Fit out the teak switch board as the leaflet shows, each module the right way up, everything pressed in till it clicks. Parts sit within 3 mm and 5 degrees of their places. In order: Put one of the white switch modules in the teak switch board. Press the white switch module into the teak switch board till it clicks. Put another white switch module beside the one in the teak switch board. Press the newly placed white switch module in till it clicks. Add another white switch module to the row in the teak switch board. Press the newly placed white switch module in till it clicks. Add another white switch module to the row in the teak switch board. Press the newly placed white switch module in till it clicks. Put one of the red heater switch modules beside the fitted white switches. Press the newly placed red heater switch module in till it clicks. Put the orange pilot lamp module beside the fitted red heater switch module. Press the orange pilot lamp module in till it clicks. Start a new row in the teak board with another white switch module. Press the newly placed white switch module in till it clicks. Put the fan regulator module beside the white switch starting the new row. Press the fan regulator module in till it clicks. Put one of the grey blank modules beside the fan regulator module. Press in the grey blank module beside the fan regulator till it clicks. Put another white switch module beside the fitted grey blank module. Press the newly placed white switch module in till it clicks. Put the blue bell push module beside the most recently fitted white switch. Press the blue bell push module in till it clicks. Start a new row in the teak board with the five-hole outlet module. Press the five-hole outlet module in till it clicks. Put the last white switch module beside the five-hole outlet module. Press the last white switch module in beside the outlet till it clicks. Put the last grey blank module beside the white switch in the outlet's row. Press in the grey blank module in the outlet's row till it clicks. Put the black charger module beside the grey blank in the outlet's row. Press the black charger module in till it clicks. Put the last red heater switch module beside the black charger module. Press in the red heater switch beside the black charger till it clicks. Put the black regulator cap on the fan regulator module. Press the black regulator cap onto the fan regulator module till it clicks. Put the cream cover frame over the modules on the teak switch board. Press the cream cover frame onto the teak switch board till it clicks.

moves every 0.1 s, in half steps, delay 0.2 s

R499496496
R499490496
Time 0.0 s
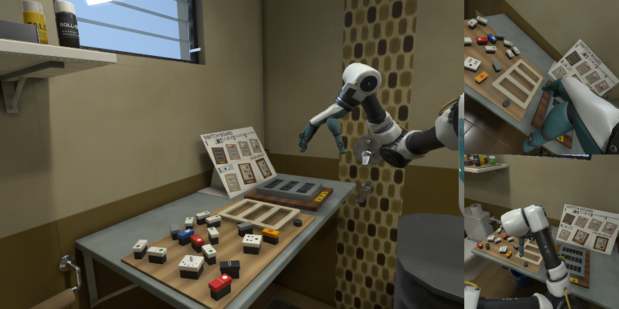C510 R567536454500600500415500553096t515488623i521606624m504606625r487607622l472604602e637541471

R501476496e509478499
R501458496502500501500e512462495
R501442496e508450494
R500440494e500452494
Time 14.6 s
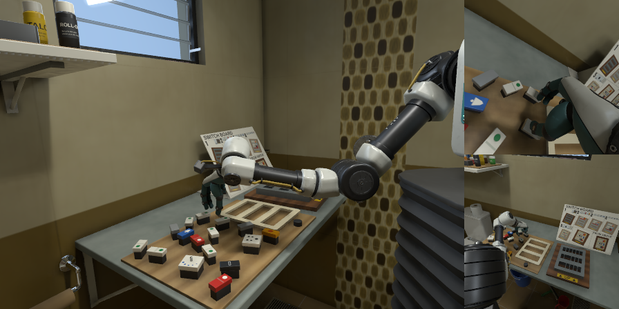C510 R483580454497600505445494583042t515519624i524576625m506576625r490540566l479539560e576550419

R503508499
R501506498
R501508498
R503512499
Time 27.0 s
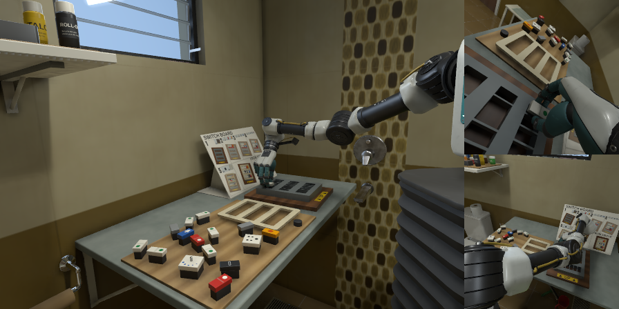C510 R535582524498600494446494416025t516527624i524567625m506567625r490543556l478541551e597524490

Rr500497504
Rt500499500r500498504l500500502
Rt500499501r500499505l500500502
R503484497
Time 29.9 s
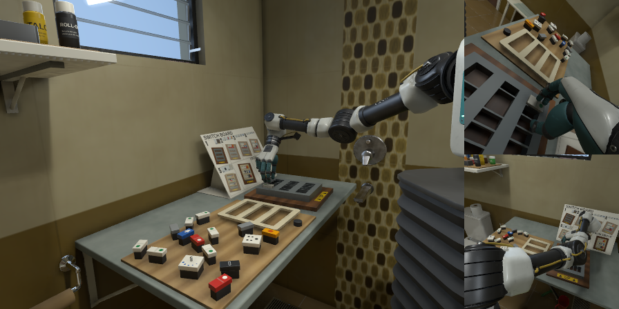C510 R537574529500600500444499417038t515521625i524575627m506575627r490540566l478539559e604523494

R428488416499528502500
R424496417499530504500
R423498418497530503500
R423496418497530503500
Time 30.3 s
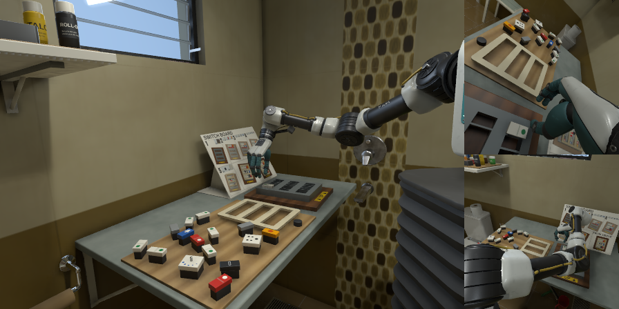C510 R524570514499600500431499428036t515521625i524573626m506572626r490540566l478539559e606528492

R423496418499528502500
R423496418501528503500
R423496418499528502500
R424496417499530502500
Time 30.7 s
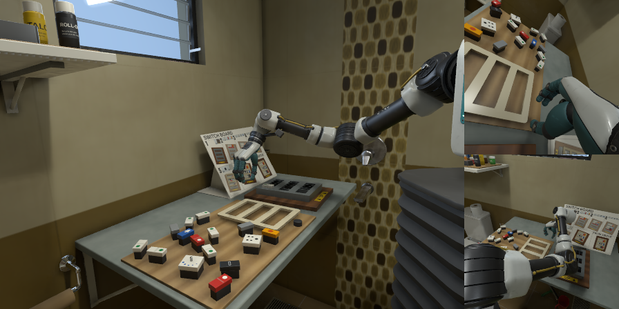C510 R511570500498600499419498441036t515521625i524573626m506572626r490540566l478539559e602534485

R423496418499530502500
R424496417501528503500
R426496417501528503500
R426496417501528503500
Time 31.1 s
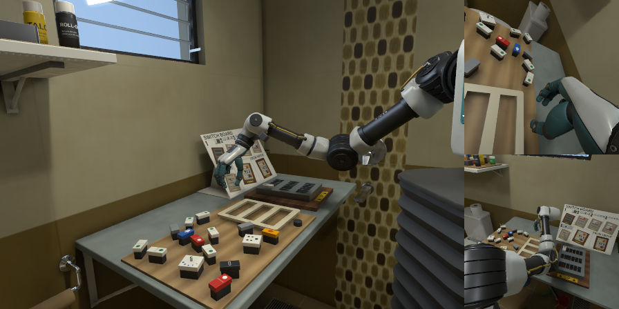C510 R495570484497600498409497459036t515521625i524573626m506572626r490540566l478539559e590542471

R425496419499530502500
R425496419499530502500
R423498418501528503500
R427498422501526503500
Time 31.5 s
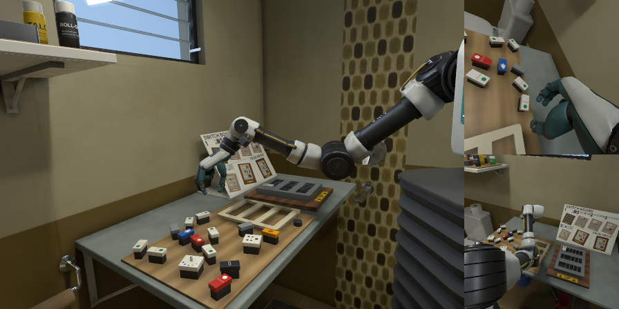C510 R479569468496600499403496478036t515521625i524573626m506572626r490540566l478539559e578544453

R441496435501522503500
R458496453501518503500
R481498475501510503500
R495498490
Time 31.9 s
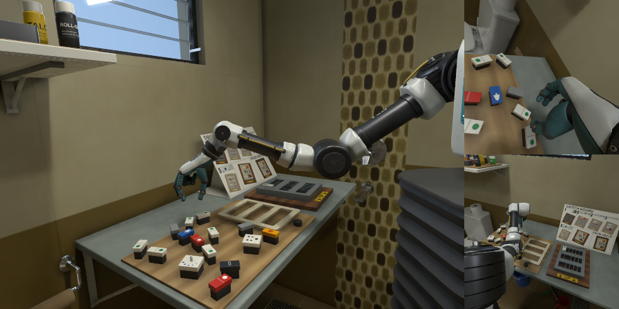C510 R466569454495600499400495495036t515521625i524573626m506572626r490540566l478539559e568539436

hold
hold
hold
hold
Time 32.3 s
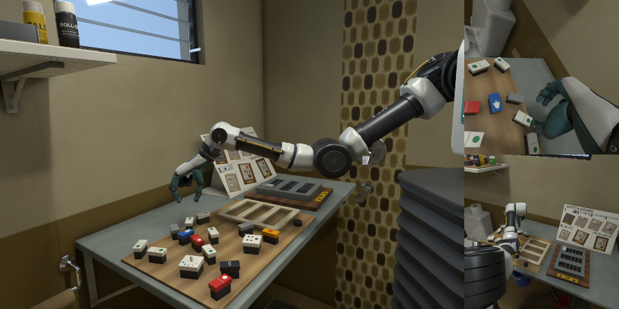C510 R464570452494600500400494498036t515521625i524573626m506572626r490540566l478539559e566538433

R501496498
R500498500
hold
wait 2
R503528499t500496500i500503500m500504500
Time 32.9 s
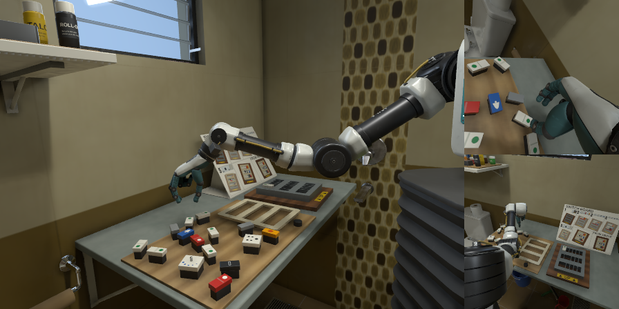C510 R464570452494600500400494498036t515521625i524573626m506572626r490540566l478539559e566538433

R504558499
R505572497
R503554499500498500500
R503540497
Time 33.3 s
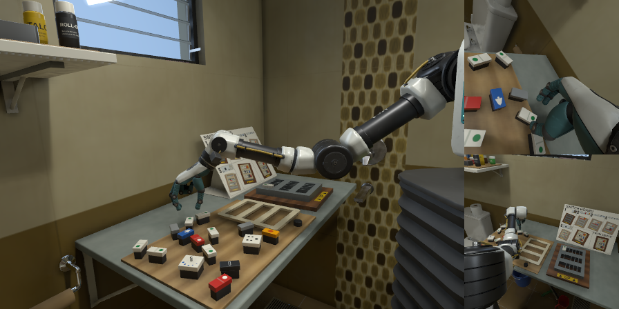C510 R464579452494600500400494498042t515518625i524575626m506576626r490540566l478539559e567539433

R503528499
R503518497
R503514497
hold
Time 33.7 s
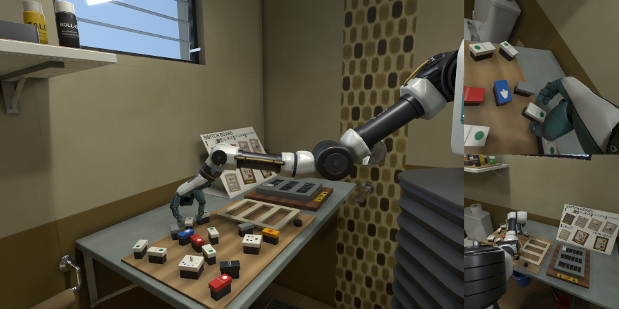C510 R464586452494600500400494497043t515518625i524575626m506576626r490540566l478539559e567540433

R503502499
hold
R503496499
hold
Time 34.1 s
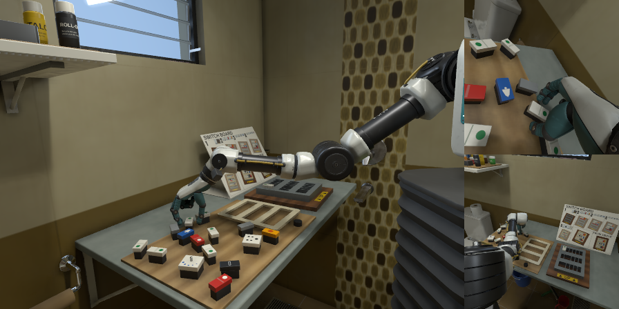C510 R464588452494600500400494497043t515518625i524575626m506576626r490540566l478539559e568540433

hold
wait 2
R501494498
hold
hold
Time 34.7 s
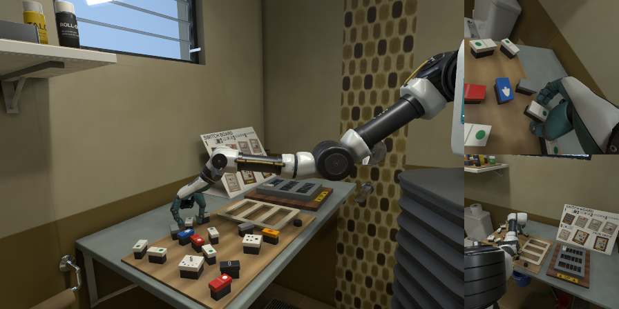C510 R464588452494600500400494497043t515518625i524575626m506576626r490540566l478539559e567540433

hold
R503498497t500507500i500492500m500493500
Rt500513500i500486500m500487500
R503498497t500513500i500486500m500487500
Rt500510500i500492499m500493499
Rt500500499m500499499
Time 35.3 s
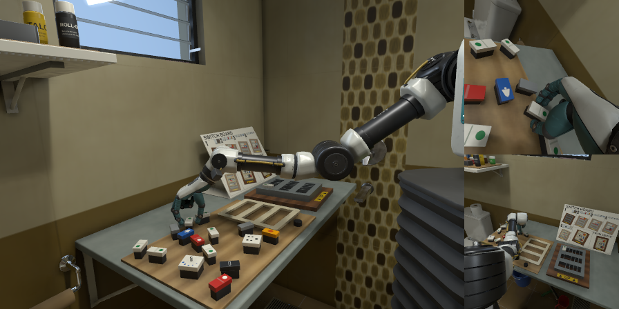C510 R464588452494600500400494497024t515527625i524565626m506567626r490540566l478539559e567540433

Rt501508497i499494498m500496498r500500499l501500499
Rt502517494i498491497m500492497r500500497l501500497
Rt502522493i498489496m499491496
Rr500500497l501500497
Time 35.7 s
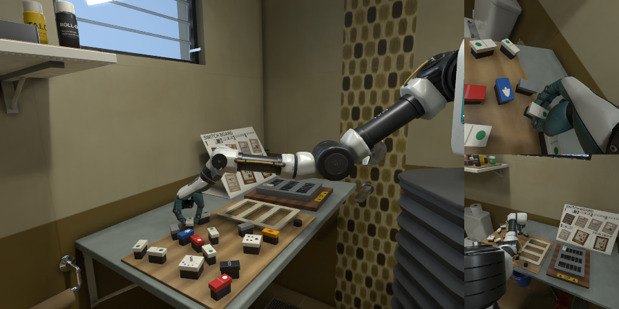C510 R464588452494600500400494497019t515528624i524562626m506563625r490540565l479539559e567540433

R501492498i498488496m499491496r500500497
R503474499t503521493m500491497r500500497l500500498
R503450499r500500497l500500498
R504422499
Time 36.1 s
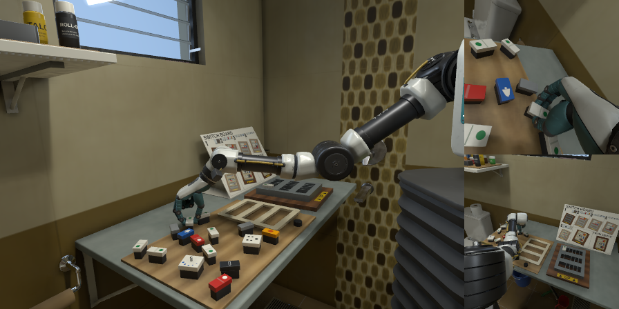C510 R464588452494600500400494497017t515529624i524561625m506562625r490540562l479539556e567540433

R511410504500496500500r500501497l500501498
R537424522500480500500
R564454542500462500500
R586480559500452500500r499501499l500501499
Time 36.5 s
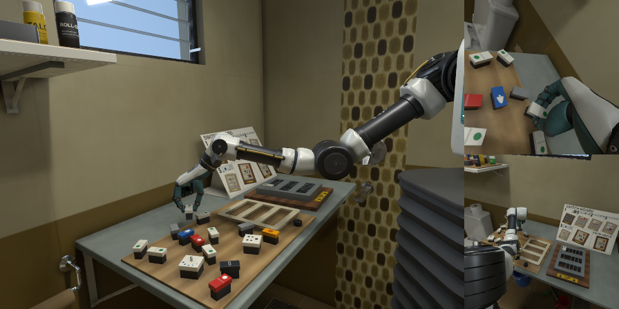C510 R464575452494600500400494496017t515529624i523562626m506562625r491540559l479539553e567540434

R593492564500446500500
R595498562498444499500
R594496562498444499500r500501499l500501499
R595496562499446497500
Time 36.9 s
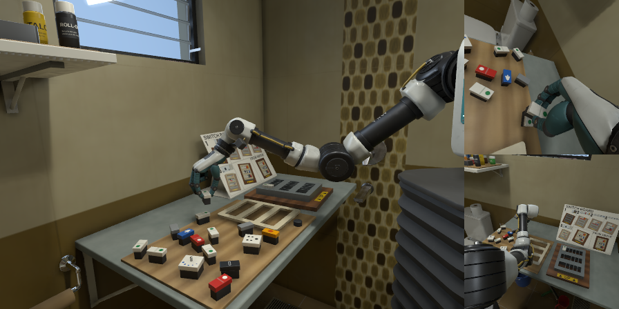C510 R479570463494600499406494467017t515529624i523562626m506562625r490541557l478541552e576545449

R595496562499446497500
R597498565498444499500
R595498564498444499500
R595498564498446499500
